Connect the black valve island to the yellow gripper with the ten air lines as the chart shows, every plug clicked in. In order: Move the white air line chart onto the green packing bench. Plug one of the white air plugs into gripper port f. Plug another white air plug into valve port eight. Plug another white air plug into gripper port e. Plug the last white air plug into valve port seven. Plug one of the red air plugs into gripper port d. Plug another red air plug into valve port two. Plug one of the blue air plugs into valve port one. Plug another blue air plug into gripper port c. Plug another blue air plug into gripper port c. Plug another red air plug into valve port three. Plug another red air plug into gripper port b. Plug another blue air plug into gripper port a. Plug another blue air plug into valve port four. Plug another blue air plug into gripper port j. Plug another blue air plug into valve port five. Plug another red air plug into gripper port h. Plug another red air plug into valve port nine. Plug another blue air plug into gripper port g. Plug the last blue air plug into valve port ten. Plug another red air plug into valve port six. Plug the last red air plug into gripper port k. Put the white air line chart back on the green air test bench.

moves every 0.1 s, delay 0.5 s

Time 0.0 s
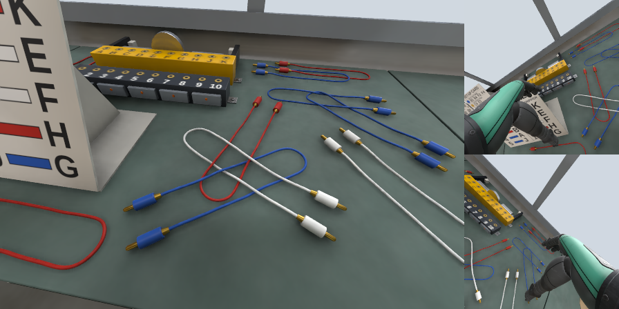C550 R544480301500600500495500600096t515488623i521606624m504606625r487607622l472604602e601492255 L464484287500600500504500400096t515512623i521394624m504394625r487393622l472396602e399487250

hold
Lm500502500
Li498500500m500519499r500511501l500502501
Li496500500m500544485r500542494l502524507
Li495500500m502555462r502563467l506554496
Lm502541456r503551448l507561468
Li498500500m502518469l505539455
Ll501511465
Lm500501494l500499484
Lm500500495r500499495l500499494
Rm500498500
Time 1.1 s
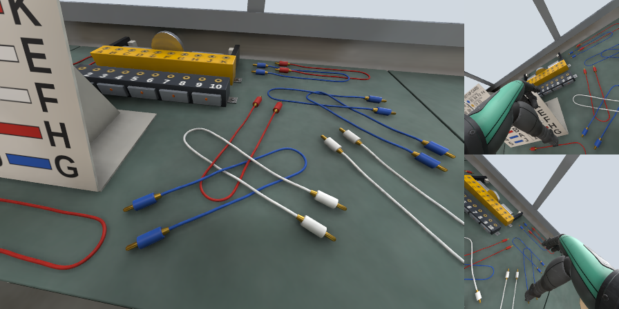C550 R544480301500600500495500600096t515488623i521606624m504606625r487607622l472604602e601492255 L464484287500600500504500400076t515512623i517395624m505448599r488450602l476438606e399487250

Ri498500500m500481499r500489501l500498501
Ri496500500m500456485r500458494l502476507
Ri495500500m502445462r502437467l506446496
Rm502459456r503449447l507439468
Ri498500500m502482469r502477457l505461455
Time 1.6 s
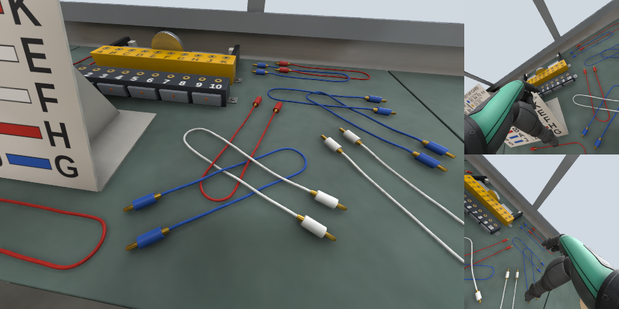C550 R544480301500600500495500600096t515488623i521606624m504606625r487607622l472604602e601492255 L464484287500600500504500400072t515512623i515394624m506457574r490460567l478461560e399487250

Rl501489465
Rm500499494r500500496l500500486
Rm500500495r500500498l501500497
R500496498r500500498l501500498 L500496499
R500489497501500500500r500500498e499492499 L500490497501500500500e500491498
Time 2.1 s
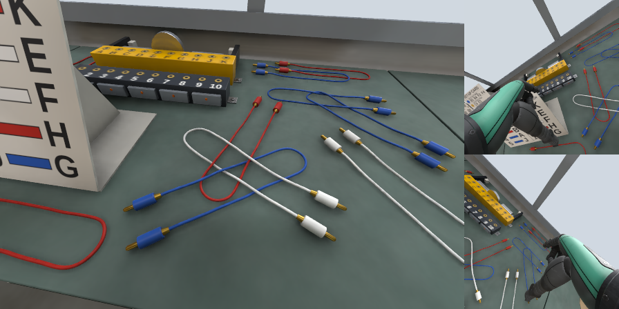C550 R544480301500600500495500600071t515488623i516604624m506544581r490539574l479538577e601492255 L464484287500600500504500400072t515512623i515394624m506457574r490460566l478461560e399487250

R500481496r500500498e500484497 L500482495e500483496
R500475495r500500498l500500498e499477495 L500475494501500500500e501477495
R500472496e497476497 L500472496e504477498
R500473499500500500500e496476497 L500472500e504477498
R500477501r500501499l500501499e497478497 L500477502500500500500e503479497
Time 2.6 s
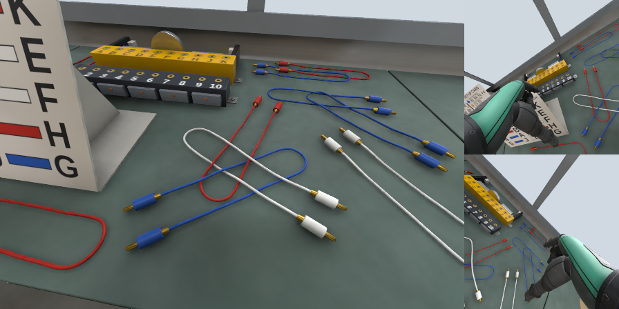C550 R544479301500600500495500600072t515488623i515605624m506543574r490539569l479538562e600492255 L464484287500600500504500400072t515512623i515394624m506457574r490460566l478461560e399487250

R500482501e499482497 L500482501e501482498
R500482501e500481496 L500482500e501482498
R500481500e500479495 L500480500e501481497
R500480500e499479495 L500480500e502481497
R500481501e499481496 L500481501e502483498
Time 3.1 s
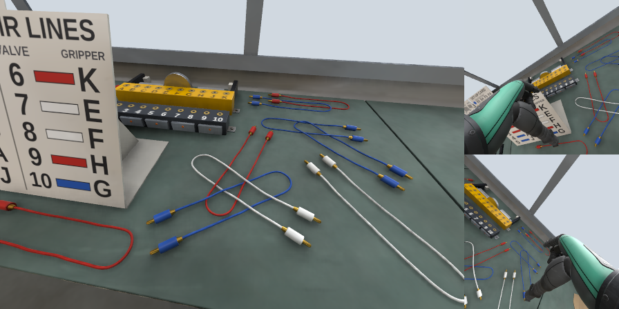C544 R544482308500600501495499600072t515488623i515605624m506543574r490539567l479538560e599498262 L464487294500600501504501400072t515512623i515394624m506457574r490460566l478461560e400493256

R500482502e499481497 L500482502e502483498
R500482502e498480496 L500482502e502482498
R500484502e498482497 L500483502499500500500e502483498
R500489503499500500500e500486497 L500489502e500486498
R500496503e501491499 L500496503e498491498
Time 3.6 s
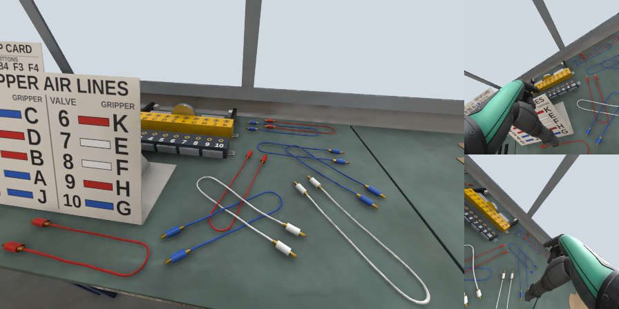C540 R543488316500600501495499600072t515488623i515605624m506543574r490540566l479539559e598503268 L464493302500600501504501400072t515512623i515394624m506457574r490460566l478461560e400499263

hold
R500501501
hold
L500498500500500500500
L500498499
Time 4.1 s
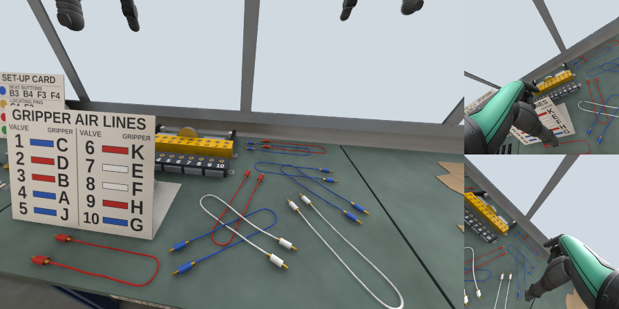C536 R543496325500600500495500600072t515488623i515605624m506543574r490540566l479539559e597509274 L463501311500600500504500400072t515512623i515394624m506457574r490460566l478461560e400505269

B500503499
B500509498
B500516496
B501524495
B501532493
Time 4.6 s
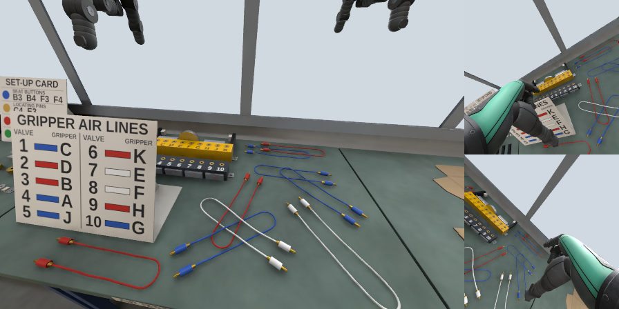C536 R543497326500600500495500600072t515488623i515605624m506543574r490540566l479539559e597509274 L463502312500600499504499400072t515512623i515394624m506457574r490460566l478461560e400506269

R497499500 B501539491
B502545490
B502551489
B502556487
B502560486
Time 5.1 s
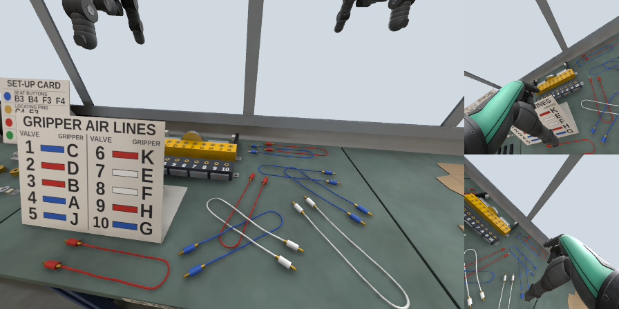C536 R543497326500600500495500600072t515488623i515605624m506543574r490540566l479539559e597509274 L463502312499600500504500400072t515512623i515394624m506457574r490460566l478461560e400506269

B503564486
B503566486
B503566485
B502566485
B502566485
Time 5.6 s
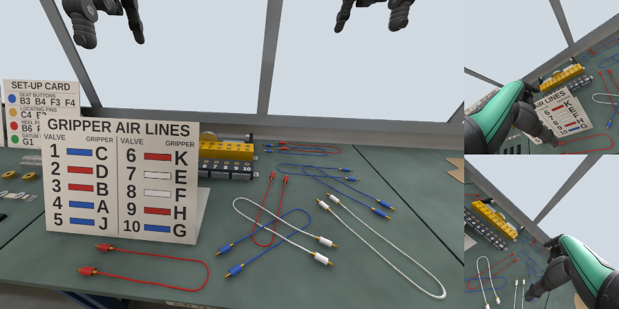C536 R543497326500600500495500600072t515488623i515605624m506543574r490540566l479539559e600509274 L463502312499600500504500400072t515512623i515394624m506457574r490460566l478461560e403506269

B503564486
B503560486
B502557487
B502552488
B502547490
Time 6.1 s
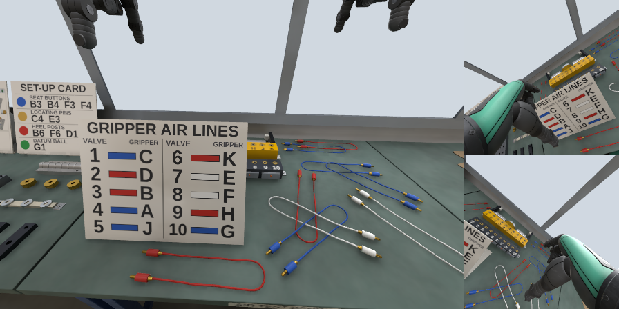C536 R543497326500600500495500600072t515488623i515605624m506543574r490540566l479539559e597509274 L463502312500600500504500400072t515512623i515394624m506457574r490460566l478461560e400506269

B501540491
B501533492
B501526494
B500519496
B500510498
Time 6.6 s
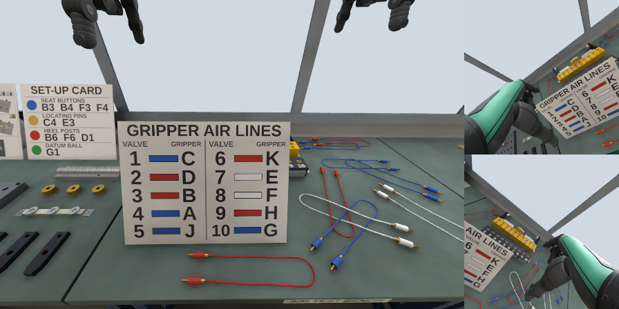C535 R543497326500600500495500600072t515488623i515605624m506543574r490540566l479539559e597509274 L463502312500600500504500400072t515512623i515394624m506457574r490460566l478461560e401506269

hold
hold
hold
hold
hold
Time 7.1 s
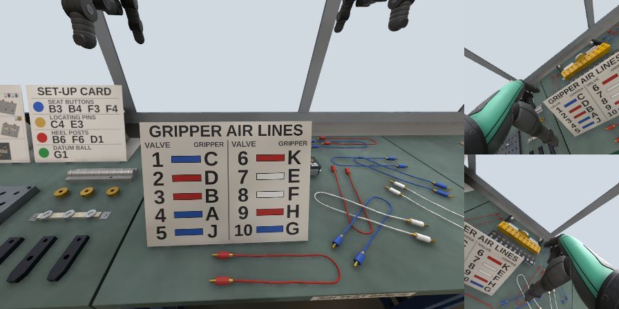C536 R543497326500600500495500600072t515488623i515605624m506543574r490540566l479539559e598509274 L463502312500600500504500400072t515512623i515394624m506457574r490460566l478461560e401506269

hold
hold
hold
hold
R498500500500500501500
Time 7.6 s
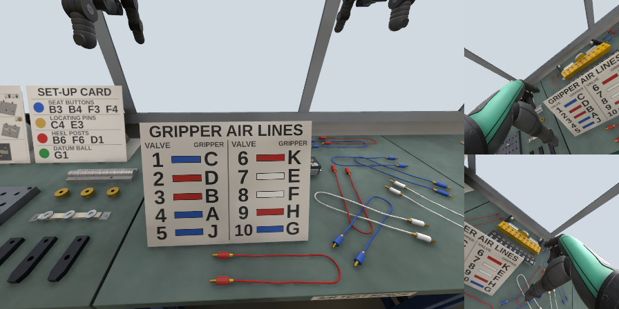C536 R543497326500600500495500600072t515488623i515605624m506543574r490540566l479539559e597509274 L463502312500600500504500400072t515512623i515394624m506457574r490460566l478461560e400506269

R495502500499499503500
R492504499498499506500
R489505499497499508500e503501498
R485506498496498511500e505503497
R481507497495498514500e505505498
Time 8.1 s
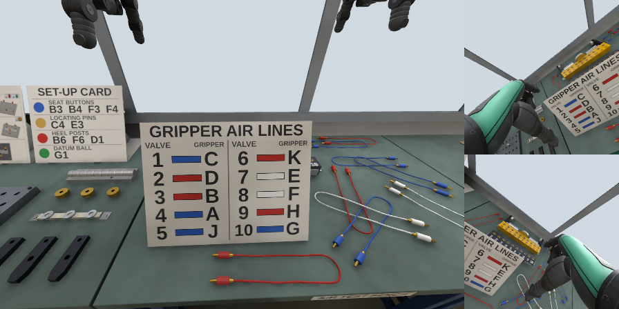C536 R543497326499600500495500600072t515488623i515605624m506543574r490540566l479539559e597509274 L463502312500600500504500400072t515512623i515394624m506457574r490460566l478461560e400506269

R478508495493498517500e506507498
R475507493491499520500e506506498
R473505491488499522500e507507497
R471503489485500525500e508510497
R471500486482501527500e509511496
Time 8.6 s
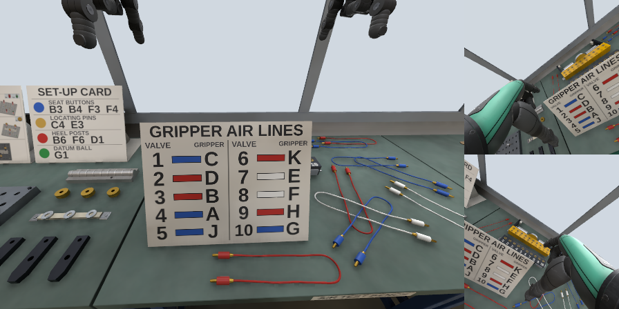C536 R536500325485599495492504600072t515488623i515605624m506543574r490540566l479539559e598510274 L463502312500600500504500400072t515512623i515394624m506457574r490460566l478461560e400506269

R471495485478502530500e509511496
R473489484474503532500e509512496
R475483484470505533500e509511495
R480477487465506533500e510511493
R486472493460506534500e510512493
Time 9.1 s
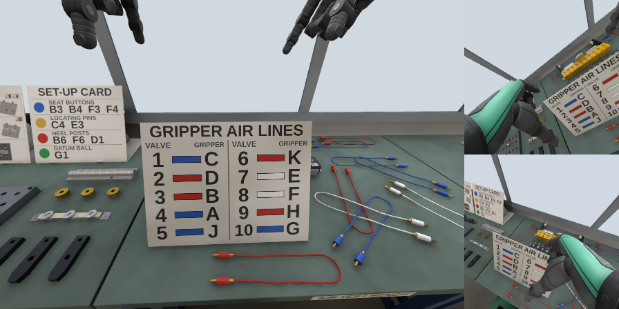C535 R520502319449582474486522597072t515488623i515606624m506543574r490540566l479539559e601514273 L463502312500600500504500400072t515512623i515394624m506457574r490460566l478461560e400506269

R493468499456507535500e510514494
R501466508451508535500e511514492
R510467518447507535500e512513489
R518471529443507535500e511512489
R526479539440506534500e510514490
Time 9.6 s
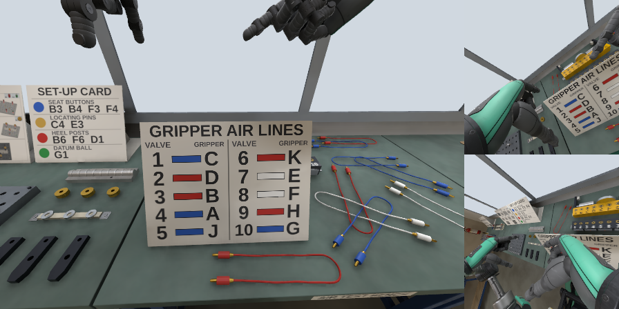C535 R505489310413509452467562571072t515488623i515606624m506543574r490540566l479539559e607521269 L463502312500600500504500400072t515512623i515394624m506457574r490460566l478461560e400506269

R533491549437505534500e510513489
R538505556435504535500e509512489
R541521558434504536500e510510486
R543538557433504536500
R542554552433503537500
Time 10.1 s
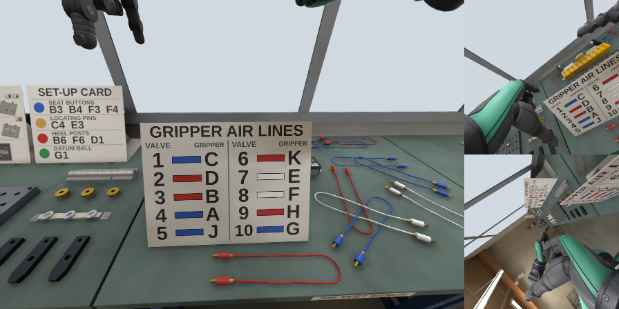C536 R512470324431428501428569506072t515488623i515606624m506543574r490540566l479539559e612528264 L463502312500600500504500400072t515512623i515394624m506457574r490460566l478461560e400506269

R539570544433504538500
R535581533433505537500
R530588519434506537500
R525588504437507536500
R523584494441509535500
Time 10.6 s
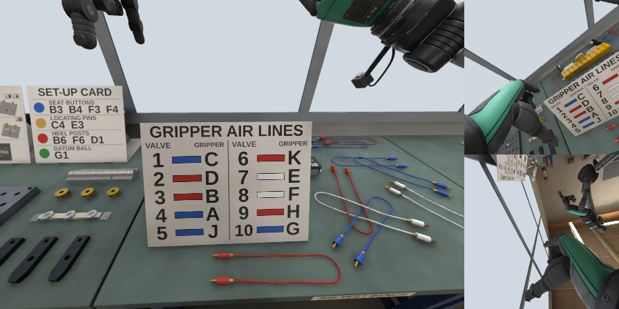C535 R533482354475450583405498470072t515488623i515606624m506543574r490540566l479539559e616532259 L463502312500600500504500400072t515512623i515394624m506457574r490460566l478461560e400506269

R524571488447510533500
R524559484451511531500
R521549479455511530500
R516541475458511528500
R512534473461510526500
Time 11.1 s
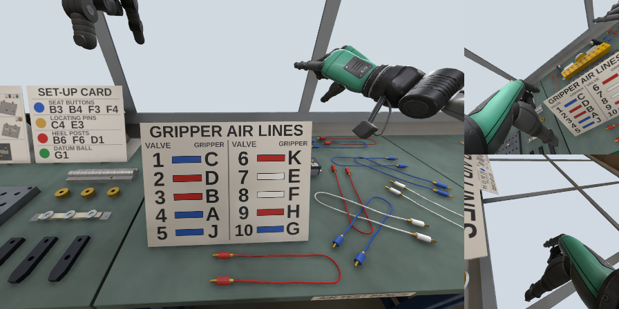C535 R551535365482560578439431539072t515488623i515606624m506543574r490540566l479539559e621537250 L463502312500600500504500400072t515512623i515394624m506457574r490460566l478461560e400506269

R508526473463509525500
R505520473466508524500
R504514474469507522500
R503509475472506520500
R502504478475505518500
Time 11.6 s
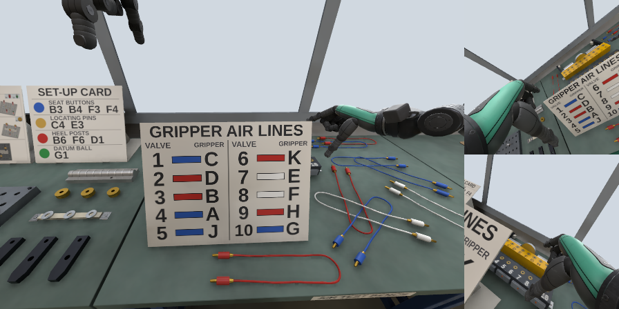C535 R559562351449584521484467593072t515488623i515606624m506543574r490540566l479539559e623539242 L463502312500600500504500400072t515512623i515394624m506457574r490460566l478461560e400506269

R501502480478504516500
R501500483481503514500
R501498486484503512500
R501497489487502510500
R501497491490501508500
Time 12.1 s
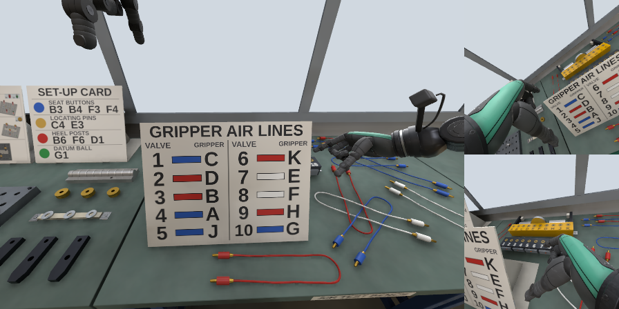C535 R560568336420559487500520598072t515488623i515606624m506543574r490540566l479539559e625539237 L463502312500600500504500400072t515512623i515394624m506457574r490460566l478461560e400506269

R500498494493501505500
R500499497496500503500
hold
R500500499
hold
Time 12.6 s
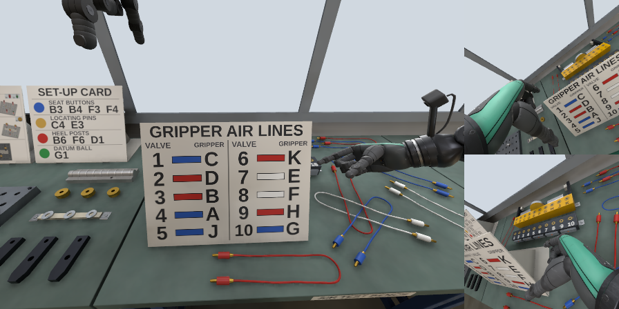C535 R560566328409535478497547588072t515488623i515606624m506543574r490540566l479539559e625539234 L463502312500600500504500400072t515512623i515394624m506457574r490460566l478461560e400506269

hold
Rt500502500i500499500 L496507501499499496500t500498500i500501500e491505495
R502499500t500507502i500493502 L491517503497498491500t500493502i500507502e482513492
R503499500t500512501i500489501 L484530505494497484500t500488501i500511501
R503498500t500515501i500485501 L478541507491496477500t500485501i500515501
Ri500488500 L474551509490496473500i500512500
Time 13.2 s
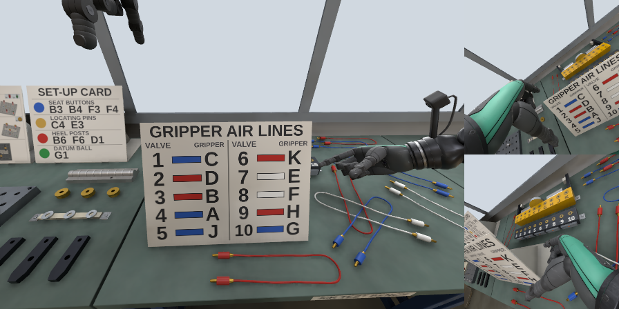C535 R560566327408532477496550587072t515488623i515606624m506543574r490540566l479539559e625539234 L463502312500600500504500400072t515512623i515394624m506457574r490460566l478461560e400506269

R500499500500499500500t500510500i500488500 L473555509489495471500t500490500i500512500
R498499499t500511500i500488500 L473556509489495470500t500488500i500512500e464542449
R496499499t500512500i500488500 L474556509489494470500t500488500i500512500e471532444
R495499499t500510500i500495500 L476556508489493471500t500490500i500505500e479520445
R494499500t500498500 L480557508489492472500t500498500i500504500e486512452
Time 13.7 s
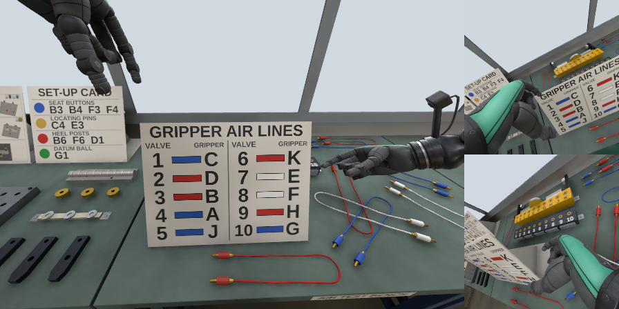C535 R561566327408532477496550587047t515504625i516589625m506543574r490540566l479539559e625538233 L456520314532594489507486401048t515496625i516411625m506457574r490460566l478461560e384523261

R495500500t501509498i501488498m500500499r500500499l500500499 L484556508490491473500t500498500
R495500500t500500499i500498500m500500501r500500499l500500501 L488552508491490476500t500499499i500504499l500500499
R497499500t500506499i500494499m501500500l501500500 L492539506493491482500t501489498i501512498m500500498r500500498l501499498
R498500499t499499501i499505501m500500501r500500501 L495527504494493488500t500499500i499499500m500500501r500500499l501500500
L498514502497496494500m500500501
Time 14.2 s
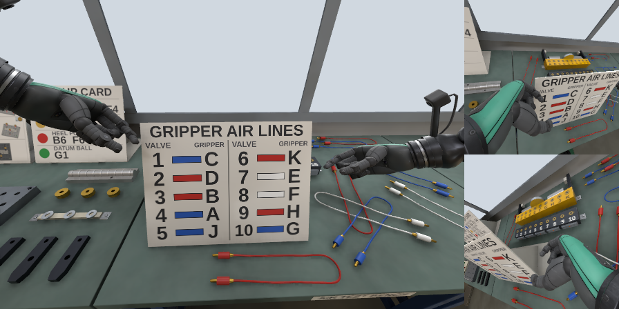C535 R559566327408532476495550587028t515517625i516576626m506543574r490540566l479539559e625539234 L445549318577560479504462408027t515482625i516424626m506457574r490460566l478461560e370538234

L499505500499499498500r500500501l500500501
hold
hold
R488506496t500504500i500496500 L506508501500501500500t500496500i500502500
R476511492499501500500t500507500i500494500 L511517502500502499500t500494500i500505500
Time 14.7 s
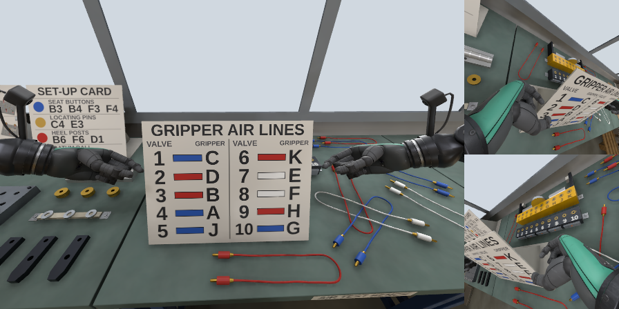C536 R558565327408532476495550587023t515520624i515573625m506543574r490540566l479539559e625539234 L442566321594532485503450414021t515479624i515428625m506457574r490460565l479461559e369540226

R470512491i500494500 L515517502t500494500
R470510492t500506499i500494499r500500499 L517511501i500505500
R475507495t501514496i501486496m500500497r500500497l500500498 L517505500t500496499
R483503497t500500499i500499500m500501500r500501500l500500501 L513502500t501487497i502512497m500500498r500500498l500500498
R491501499t500496501m500500501r500500501l500500501 L507500499t500497499i500503499m500499500r499500500l500500499
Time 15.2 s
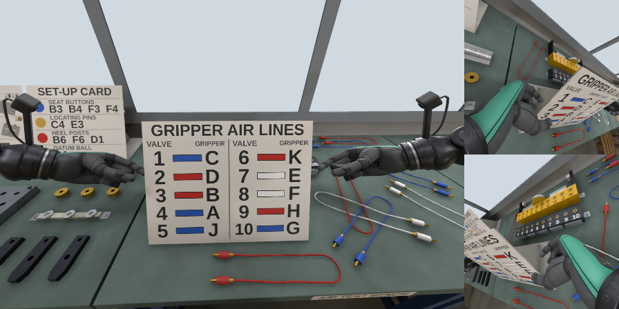C536 R553568325408532476495550586020t515523625i515571626m506543574r490540566l479539559e625539234 L444569321594531483502449414020t515478625i515428625m506457574r490460566l479461560e369541228

Ri499507502 Lt499503501i499498501m500500501l500501500
Rt500497501 Lr500500501l500500501
hold
Rt500504500i500497500 Lt500498500i500503500
R501499500t500506500i500494500 L499500501t500494500i500507500
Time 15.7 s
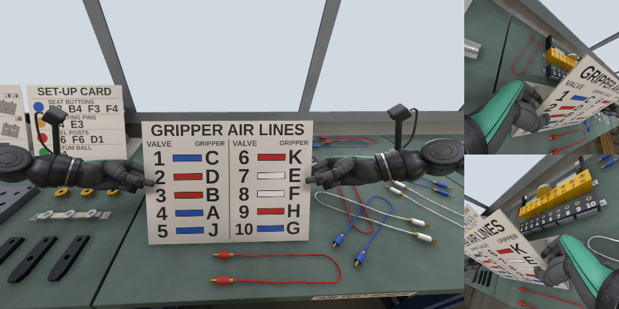C536 R542571322408532477496551586007t515531623i516563624m506544573r490540565l479539559e625539235 L451573322594531483501449414006t516468623i516437624m506457573r490460565l479461559e370543231

R501499500501501500500i500494500
Rt500505500i501494500 Lt500495500i501507500
Rt500504500i501494500 L500500500t500495500i501507500
Rt500504500i501494500 Lt500496500i501507500
Rt500504500i500499499 Lt500495500i501507500
R500499500t500504500 Lt500495500i501506499
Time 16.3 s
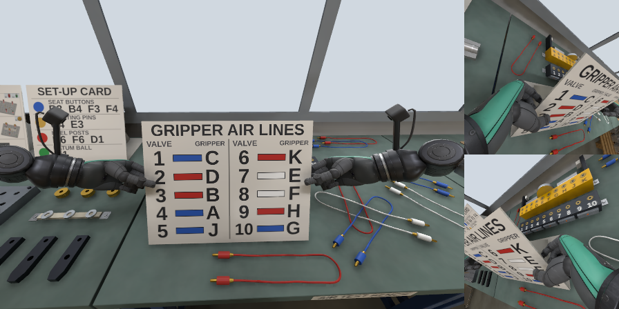C536 R542571322408532477496551586010t515529624i515565626m506543575r490540566l479539560e625540236 L451573321594531483501449414010t515471624i515435626m506457575r490460566l478461560e370543231

Rt499505500 Lt500495500
Rt499505500 Lt501495498i501507498m500500499
Rt500505500i500502501 Lt502484493i503518492m500500497r500500498l501500498
Rt501507497i501493498m500500499r500500499l500500499 Lt503474487i505529485r500500497
Rt502516493i502482494m500500497r500500497l500500497 Lt504470485i506531483m500500497l501500497
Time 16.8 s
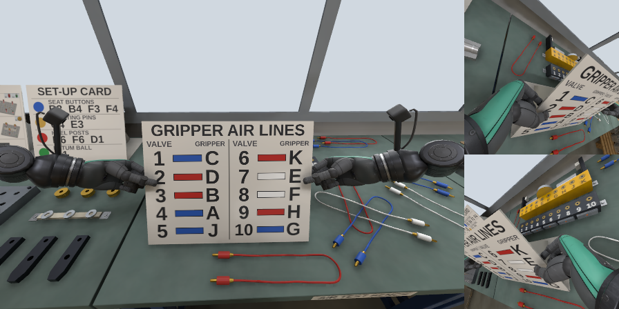C536 R542571323408532478497550586000t515537624i516558626m506543575r490540566l479539560e625539235 L451573322594531483501449414000t515463625i516446626m506457575r490460566l478461560e370543231

Rt503525487i504473487 Lm500500497r500500497
Rt504527486i506473486m500500497r500500497l501500497 Lm500500497r500500497l501500497
Rt504527486m500500497r500500497l501501498 Lm500500497r500500497
Rm500500497r500500497l501501498 L500499500500501500500m500500497r500500497l500500498
Rm500500497r500500497l500500498 Lm500500497r500500497l500500498
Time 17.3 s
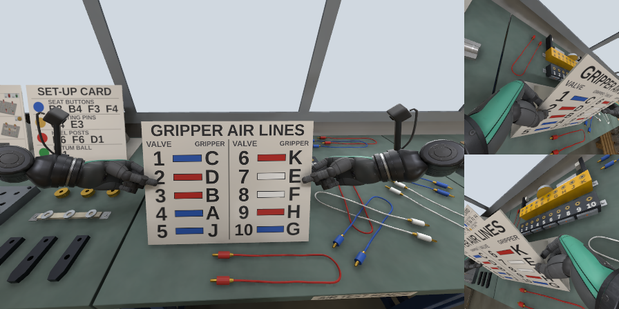C536 R542571323408532478497550586000t515543624i516558625m506543574r490540566l479539559e625539235 L451573322594531483501449414000t515460624i517449625m506457572r490460564l479461558e370543231

Rm500500497r500500497l500500498
Lm500500497r500499498l500499498
Rm500500497r500501498l500501498
hold
Rm500500497r500501498l500501498 Lm500499499r499499499l500499499
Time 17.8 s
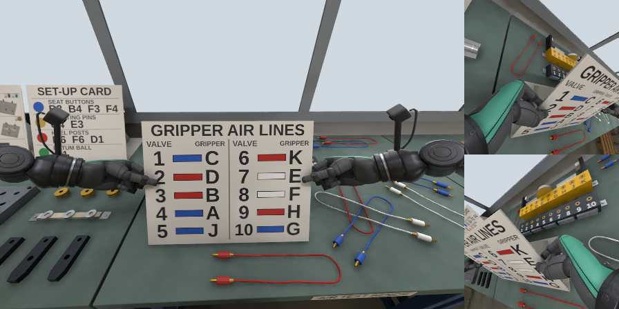C536 R542571323408532478497550586000t515544623i516556625m506544569r490540561l479540555e625539235 L451573322593531483501449414000t515460624i517449625m506457567r490460560l479461554e370543231

R500497499 L499498499
R500493499 L499494499
R500488500m500501498r499502499 L499488500m500499499r500499499l500499499
R501483500 L500483500
R501480500 L500480500
R500479500 L500479500
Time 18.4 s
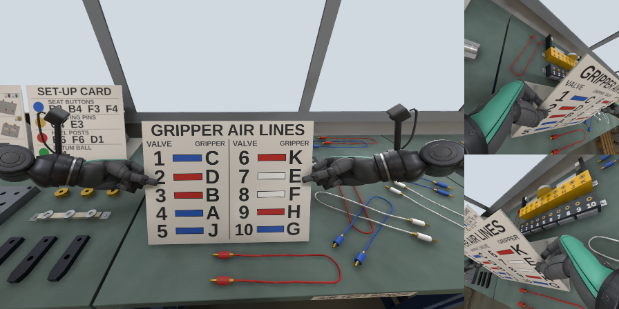C536 R542571323408532478497550586000t515544623i516556625m506544565r490541557l478541552e625539235 L451573322593531482501449414000t515460624i517449625m506456563r490459557l478459552e370543231

R500482499 L499481500500500500500
R500486499 L499486499
R500492500 L500492499
R501496500 L500496500
hold
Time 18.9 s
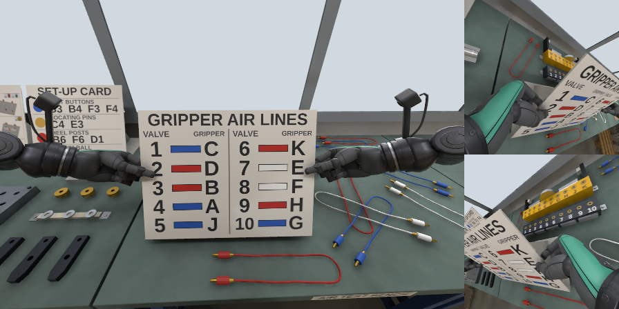C536 R542562323408532478497550586000t515544623i516556625m506545562r490543556l478541551e625538235 L451564322593531483501449414000t515460624i517449625m506455562r490458556l478458551e370542231

hold
hold
hold
B500497500
B500493500
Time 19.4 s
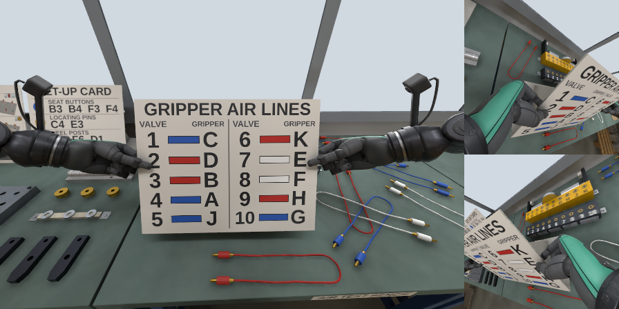C536 R542558323408533478497550586000t515544623i516556625m506545562r490543556l478541551e625538235 L451560322593531483501449414000t515460624i517449625m506455562r490458556l478458551e370541232

B500488500
R502500500 B500485500
B500481500
B501478500
B501474500
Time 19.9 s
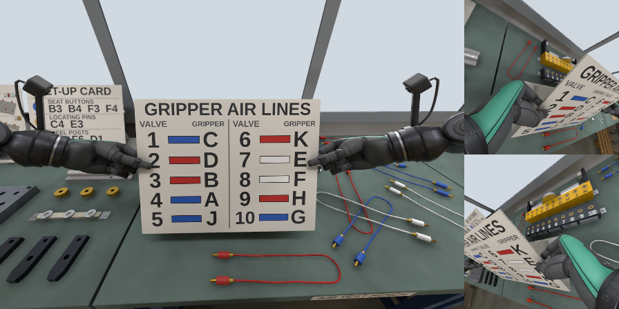C536 R542558323408533478497550586000t515544623i516556625m506545562r490543556l478541551e626538235 L451561322594531483501449414000t515460624i517449625m506455562r490458556l478458551e371541232

B500470500
B500466500
B501463500
B501460499
L500499500 B501457499
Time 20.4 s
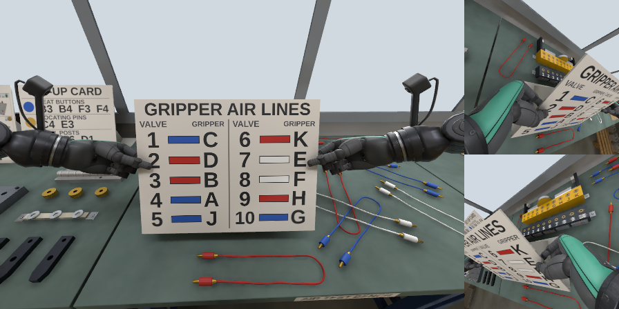C536 R542559323408533478497550586000t515544623i516556625m506545562r490543556l478541551e625538235 L451561322593531483501449414000t515460624i517449625m506455562r490458556l478458551e370541232

B501454500
B500451500
B500448500
B501445500
B501443500
